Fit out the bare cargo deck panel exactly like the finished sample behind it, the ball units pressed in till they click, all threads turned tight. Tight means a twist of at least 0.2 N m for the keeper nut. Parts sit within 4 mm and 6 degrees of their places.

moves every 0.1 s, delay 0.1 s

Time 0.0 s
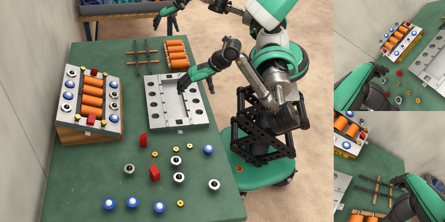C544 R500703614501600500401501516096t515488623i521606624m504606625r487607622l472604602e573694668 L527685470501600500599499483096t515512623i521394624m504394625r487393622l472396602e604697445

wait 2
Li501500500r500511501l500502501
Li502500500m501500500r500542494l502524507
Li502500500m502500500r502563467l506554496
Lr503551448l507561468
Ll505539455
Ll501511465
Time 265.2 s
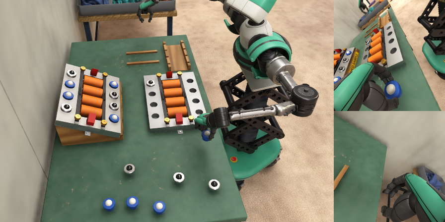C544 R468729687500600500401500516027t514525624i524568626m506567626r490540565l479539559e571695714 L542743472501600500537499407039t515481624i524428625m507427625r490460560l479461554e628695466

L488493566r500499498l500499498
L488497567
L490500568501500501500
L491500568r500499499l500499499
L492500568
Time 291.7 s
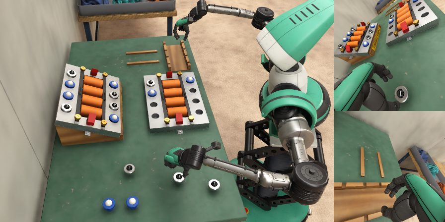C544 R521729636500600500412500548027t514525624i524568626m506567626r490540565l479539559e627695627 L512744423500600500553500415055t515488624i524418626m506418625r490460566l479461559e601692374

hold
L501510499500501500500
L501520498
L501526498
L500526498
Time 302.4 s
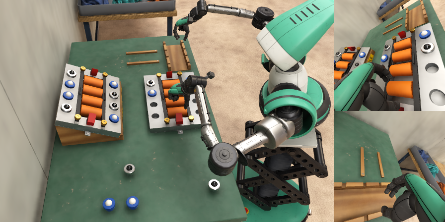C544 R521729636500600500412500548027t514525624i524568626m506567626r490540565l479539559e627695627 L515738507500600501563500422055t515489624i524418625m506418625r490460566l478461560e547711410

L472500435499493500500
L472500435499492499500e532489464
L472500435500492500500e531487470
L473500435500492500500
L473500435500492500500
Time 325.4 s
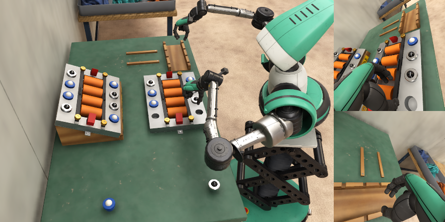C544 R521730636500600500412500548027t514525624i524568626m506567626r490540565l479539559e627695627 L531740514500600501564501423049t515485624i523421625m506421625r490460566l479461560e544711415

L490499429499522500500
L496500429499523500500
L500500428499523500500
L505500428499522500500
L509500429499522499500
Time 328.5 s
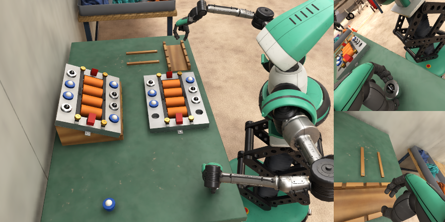C544 R521730636500600500412500548027t514525624i524568626m506567626r490540565l479539559e627695627 L546757414501600499477499403043t515483624i523425625m506425625r490460566l479461560e614688374

Lt501493499i500502499m500503499r500500499l500500499
Lt501484498i499507499m500507498r500500497l500500497
Lt502478496i499511498m499510497
L500497501t501480496r500500497l501500497
L499485502t501479495i499512498m500512497r500500497l501500498
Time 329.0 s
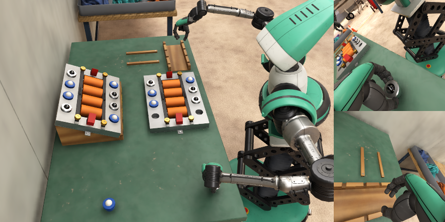C544 R521730636500600500412500548027t514525624i524568626m506567626r490540565l479539559e627695627 L546757414501600499477499403040t515480624i523426625m506426625r490460563l479461557e614688374

L497470506l501500498
L489460519r500500497l500500498
L480459533l500500498
L471467546r500499497l500500498
L466479553
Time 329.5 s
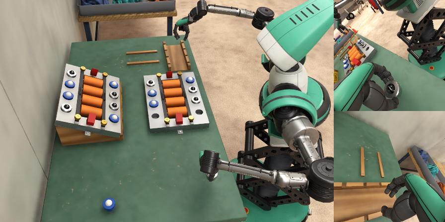C544 R521729636500600500412500548027t514525624i524568626m506567626r490540565l479539559e627695627 L541743422500600499477499403039t515481624i524427625m507427625r491460559l479460554e610689374

L465489556501500500500l500499498
L465494557
L464497557r499499499
L464499558e440522528
L464500558e443517534
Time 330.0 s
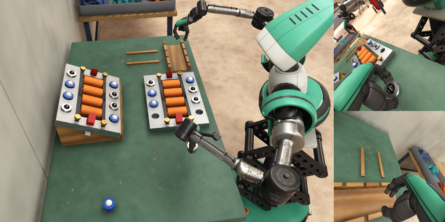C544 R521730636500600500412500548027t514525624i524568626m506567626r490540565l479539559e627695627 L524737449501600499477499403039t515481624i524427625m507427625r490459557l479459552e580701379

L464499558t502479495r500499499l500499499e447513539
L464500557e451512544
L464500558e455507548
L464502558501500501500e460504551
L464504557e465501554
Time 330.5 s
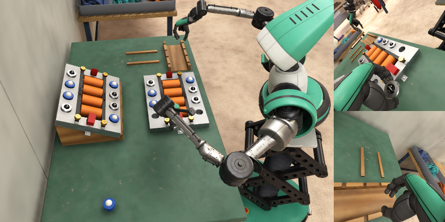C544 R521730636500600500412500548027t514525624i524568626m506567626r490540565l479539559e627695627 L505737478501600499477499403039t515481624i524427625m507427625r490458556l478458551e554708400

L465508555
L468512552
L475519539500500501500
L483521524
L492516510
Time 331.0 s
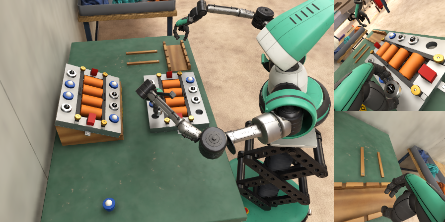C544 R521730636500600500412500548027t514525624i524568626m506567626r490540565l479539559e627694627 L489742505502600499477500403039t515481624i524427625m507427625r490458556l478458551e539708427

hold
hold
hold
hold
hold
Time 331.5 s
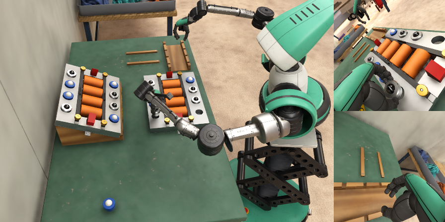C544 R521730636500600500412500548027t514525624i524568626m506567626r490540565l479539559e627694627 L487746507501600499477500403039t515481624i524427625m507427625r490458556l478458551e539710430

L499503500
L498507500
L499509500
L500509500
L500510499t503478495r500499500
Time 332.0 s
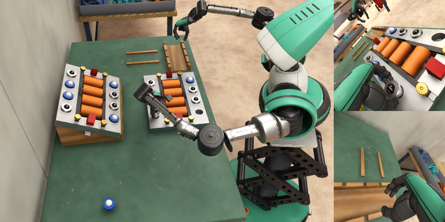C544 R521730636500600500412500548027t514525624i524568626m506567626r490540565l479539559e627694627 L487749508500600499477500403039t515481624i524427625m507427625r490458556l478458551e539711431

L500510499
L500510500
L500507500
L500504500
hold
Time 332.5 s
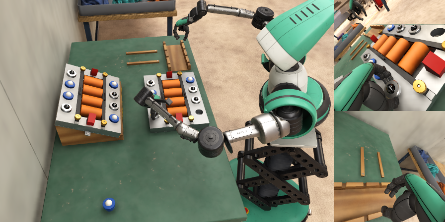C544 R521730636500600500412500548027t514525624i524568626m506567626r490540565l479539559e627694627 L487754507501600499477500403039t516481624i524427625m507427625r490457556l478458551e539713430

hold
Lt501483497i499508499m499508498
Lt500494499i500503499m500503499
L500498499t500501500i500499500m500499500
L500497499t500501500i500499500
L501492499t500502500i500498500m500498500
L501489500t500502500i500498500m500498500
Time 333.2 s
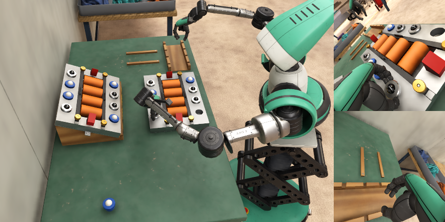C544 R521730636500600500412500548027t514525624i524568626m506567626r490540565l479539559e627694627 L486753507500600499477500403043t516483625i524425625m506425626r490457556l478458551e539713430

L500490500t500505500i500495500m500494500r500501501l500501501
L500494500t499496500i500503500m500504500r500503510l501502509
L500496500t499489500i500510500m500507500l501502509
Lt499491500i500509500m500508500
Lt501486498i499506499m500506498r500499501l500500501
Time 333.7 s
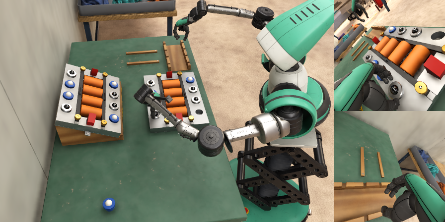C544 R521730636500600500412500548027t514525624i524568626m506567626r490540565l479539559e627694627 L487750507500600500477500403040t515481625i524426626m506427626r490460564l479461558e539712430

Lt500499500i500502500m500503500r500500501l500500501
Lt500497499i500503499m500503499l500501500
L501501500t501481493i499512497m499511496r500500498l500500498
Lt499500500i500501500m500501500r499500500l500500499
L500502499t501492498i499503499m500504499r500500499
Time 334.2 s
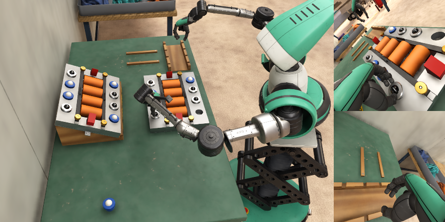C544 R521730636500600500412500548027t514525624i524568626m506567626r490540565l479539559e627694627 L487749507500600500477500403018t516468623i524436624m506435624r490460566l479461559e539712430

L500504499t499511504i501494502m500495503r500500501l500500501e500499497
L500507500e501500497
L500509500t499509502
L500512500t500506501
L500516499500500500500t499506501
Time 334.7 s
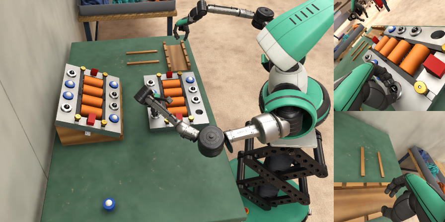C544 R521729636500600500412500548027t514525624i524568626m506567626r490540565l479539559e627695627 L487751507500600500477500403020t515469624i524435625m506435625r490460566l478461559e539712430

L499519499t499507502m501498501
Li500497501
Lt499507502m501497501
Lt499508501i500496501
Lt499509501
L499516499t499509502m500497501
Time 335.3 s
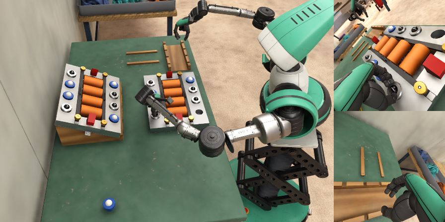C544 R521730636500600500412500548027t514525624i524568626m506567626r490540565l479539559e627695627 L487751508499600500477500403020t515471623i524436625m507435625r490460566l478461559e539712430

L499505498i500494502m500496501
L498493495t499513502i500490502m500492501
L493483481500499499500t500521501i500483501m500486500
L487477465501496500500i500482499m500485499
L482482447500484500500t501506499i500491499m500491500e510491465
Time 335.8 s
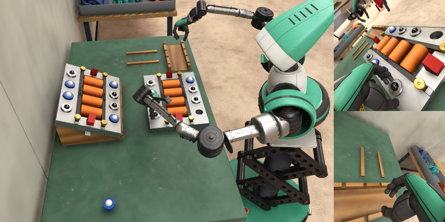C544 R520730636501600500412500548027t514525624i524568626m506567626r490540565l479539559e627695627 L485747503501600500478500402048t514486625i523423626m507424625r490460566l478461559e539711429

L478490437500472500500i500498499e517493453
L476496432500465500500t500498500e522496450
L475498432500464500500t500499500e524497456
L476500433500463500500e524496461
L476500433500462500500
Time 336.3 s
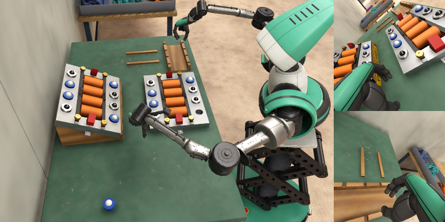C544 R521729636500600500412500548027t514525624i524568626m506567626r490540565l479539559e627695627 L473743471500600500529500404056t515488625i523418625m507418626r490460566l478461559e547708408

L476500433500461500500
L475499432500461500500
L476500433500461500500
L476500433500462500500
L476500433500464500500e506493493
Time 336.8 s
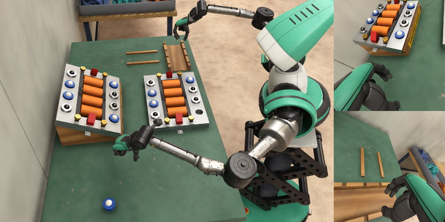C544 R521730636500600500412500548027t514525624i524568626m506567626r490540566l479539559e627695627 L461743436501600501583500444056t515488625i523418625m507418626r490460566l478461559e558706395

L475499433499466500500e501493499
L475500433499469500500e495495505
L477501437499474500500e490497510
L481501448499480501500
L485500462499487501500
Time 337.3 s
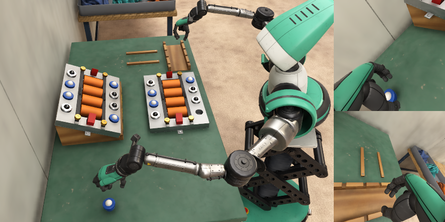C544 R521730636500600500412500548027t514525624i524568626m506567626r490540565l479539559e627695627 L449743403501600501600499495056t515488625i523418625m507418626r490460566l478461559e557703395

L492500479499494500500
L497500493
hold
L500499501500500500500
hold
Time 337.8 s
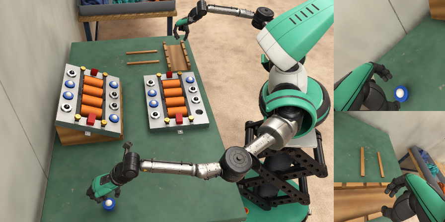C544 R521730636500600500412500548027t514525624i524568626m506567626r490540565l479539559e627695627 L446743395500600500600500503056t515488625i523418625m507418626r490460566l478461559e554703398

hold
L501515500
L502530500
L501535499
L500528499500500501500
L500516500
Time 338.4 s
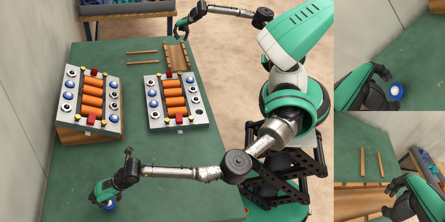C544 R521730636500600500412500548027t514525624i524568626m506567626r490540565l479539559e627695627 L447753395501600500600499503056t515488625i523418625m507418626r490460566l478461559e555706398

hold
hold
hold
Lt500498500i500503501m500503500
Lt500492500i500508501m500509500
Lt500498500i500501500m500501500
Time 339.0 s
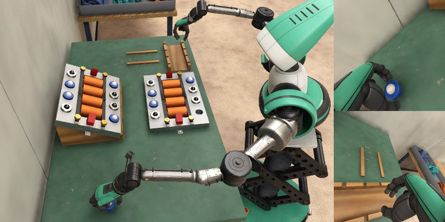C544 R521730636500600500412500548027t514525624i524568626m506567626r490540565l479539559e627695627 L447757395500600500600500503055t515488625i523418625m507418626r490460566l478461559e555708398

Lt500491499i500504499m500504499r500500499l501500499
Lt500497500i500505500m500504500r500500501l501500500
Lt500496500i500505500
Lt500499500i501500500m500501500r500500501l500500501
Lt501489498i500502499m500503498r500500498l500500499
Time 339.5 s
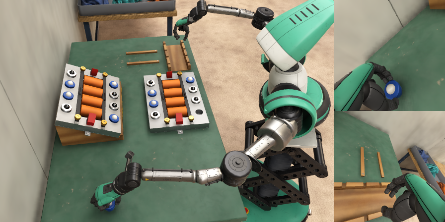C544 R521730636500600500412500548027t514525624i524568626m506567626r490540565l479539559e627695627 L446757395500600500600500503042t515482625i523425626m507425626r490460566l479461559e555708398

Lt502480496i499506499m499506498r500500497l500500497
Lt502478495i499509498m499509497r500500497
L500497500t501480495i499510498r500500497l501500497
L501484501t501480495i499512498m500512497r500500497
L503468505r500500497l501499498
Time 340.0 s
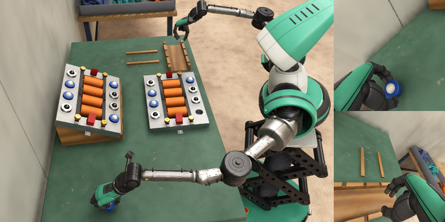C544 R521730636500600500412500548027t514525624i524568626m506567626r490540565l479539559e627695627 L447757395500600500600500503039t516479624i524425625m506425625r490460563l479461556e555708398

L509454516r500500497l500500498
L517448529500501500500e510484487
L525456542500506500500t501479495m500511497r500499497l500500498e514485484
L531469551500511500500
L535484557500514499500
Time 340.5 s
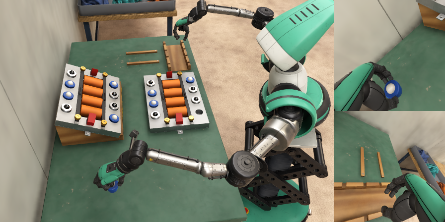C544 R521730636500600500412500548027t514525624i524568626m506567626r490540565l479539559e627695627 L452736406499600500600501500039t515479624i524425625m506425625r490460559l479461553e559701393

L536492559500515499500r499499499l500499499
L537497560500516499500
L539499560500516499500
L540500559500517499500r500499499l500499499
L541501558501517500500e504498497
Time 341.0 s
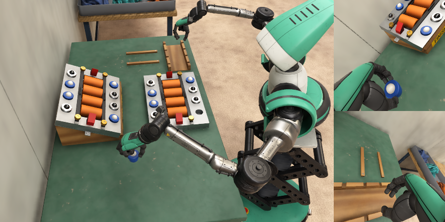C544 R521730636500600500412500548027t514525624i524568626m506567626r490540565l479539559e627695627 L470732435499600499597500475039t515479624i524426625m506425625r490459557l479459552e566701387

L542500557501518500500e503497498
L543500557501518499500
L544500556500518499500
L545501555500518499500
L545500554500517499500
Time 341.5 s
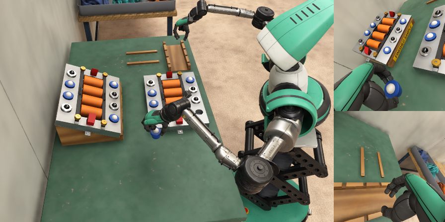C544 R521730636500600500412500548027t514525624i524568626m506567626r490540565l479539559e627694627 L492732464499600500585500447039t515479624i524426625m506425625r490458556l478459551e566701387

L546500554501516499500
L547500553501516500500e483500515
L548501551500515500500e481499517
L549503550500515500500e479500521
L549507550500514499500e477503525
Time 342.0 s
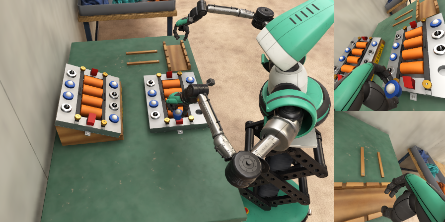C544 R521730636500600500412500548027t514525624i524568626m506567626r490540565l479539559e627695627 L515732491499600500567500426039t515479624i524426625m506425625r490458556l478459551e558702394

L547515547501512499500e478506527
L543522542501508500500
L530528529
L517528516
L506519506500500499500
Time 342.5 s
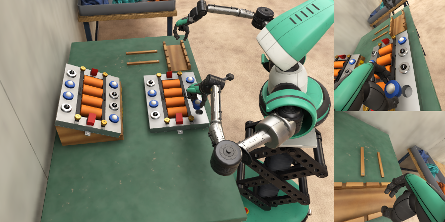C544 R521730636500600500412500548027t514525624i524568626m506567626r490540565l479539559e627695627 L537741512499600500553500415039t515479624i524426625m506425625r490458556l478459551e548705407

hold
hold
hold
L501503498
L502507497
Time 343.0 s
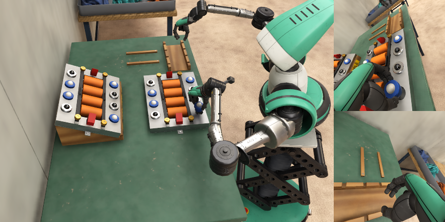C544 R521730636500600500412500548027t514525624i524568626m506567626r490540565l479539559e627695627 L539746514500600500553500415039t515479624i524426625m506425625r490458556l478459551e547708408

L501510498
L500510499
L500510500
L500511500
L499511500
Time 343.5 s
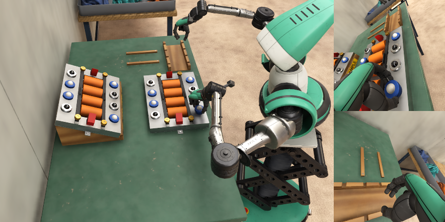C544 R521730636500600500412500548027t514525624i524568626m506567626r490540565l479539559e627695627 L539751513500600500553500415039t516479624i524426625m506426625r490458556l478459551e548710407

L499508500
L500504499t499479495m500510497r500499499
hold
hold
L499500500
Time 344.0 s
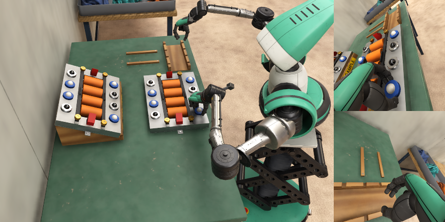C544 R521730636500600500412500548027t514525624i524568626m506567626r490540565l479539559e627695627 L539753513500600500553500415039t515479624i524426625m506426625r490457556l478459551e549711407

Lt500484497i499508499m500508498
Lt500495499i499503499m500503499
L499499500t500501500i500499500m500499500
L500498500t500501500i500498500m500499500
L500497500t500501500i500498500m500498500
L501493500t500501500i500498500m500497500
L501490500t500505500i500495500m500495500r500501502l500501501
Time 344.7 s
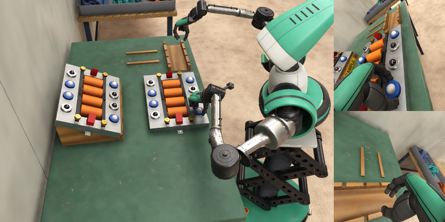C544 R521730636500600500412500548027t514525624i524568626m506567626r490540565l479539559e627695627 L539753513500600500553500415044t515482624i524424625m507424625r490457556l478459551e549711407

L501490500i500497500m500497500l501502503
L500494500t500496500i500503500m500504500r500502510l501502509
L500496500t500488500i500511500m500511500
Lt500488500i500512500m500512500
Lt500495499i499502500m500502499l500500501
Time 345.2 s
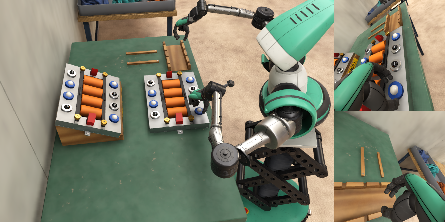C544 R521730636500600500412500548027t514525624i524568626m506567626r490540565l479539559e627695627 L539749513500600500553500415041t515480625i524425625m507425625r490460564l479461558e548710407

Lt501480494i499509498m499509497r500500498l500500498
Lt500498500i500503500m500503500r500500501l501500500
L500501500t501487496i499509498m500508498r500500499l500500499
Lt499508503i500498501m500498502r500500501l500500501
L500502500i500498501m500498501
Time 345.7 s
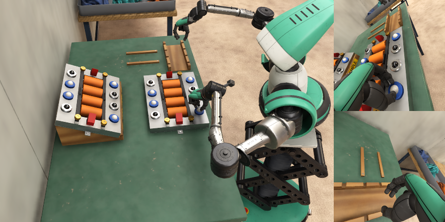C544 R521730636500600500412500548027t514525624i524568626m506567626r490540565l479539559e627695627 L539749513500600500553500415016t516466622i523435625m506435624r490460565l479461559e548710407

L500504500
L500507500
L500509499
L500511499500500500500
L500515498e502504498
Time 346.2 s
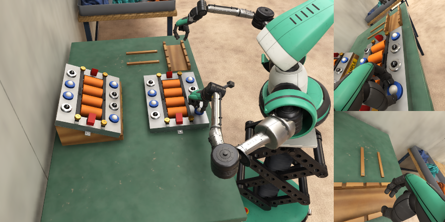C544 R521730636500600500412500548027t514525624i524568626m506567626r490540565l479539559e627695627 L539751514500600501553501415024t515473625i523434625m506433625r490460566l479461560e548711407

L500518498e501503499
L500518499i501499501
Lm500500501
Lt501499500i501498501
L500518498t502499500
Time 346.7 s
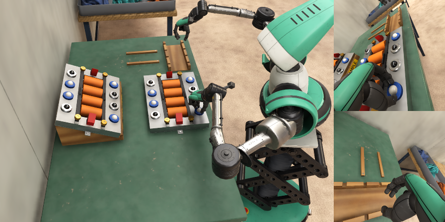C544 R521729636500600500412500548027t514525624i524568626m506567626r490540565l479539559e627695627 L539751514499600502553502415024t514474624i523435625m506434625r490460566l479461560e549710407

Rt501498500i500502500m500503500 L500516498m500499501
Rt501492500i500508500m500509500 L500506498t502498500i502496501
R498500501t500487500i500513500m500514500 L500492498
Rt500483500i500517500m500516500 L500474499t502498500m500499501
R500498500t500482500i500517500m500517500 L499455502t500499500i500499500
Rt500482500i500518500m500517500 L497444506t499500500i499501500
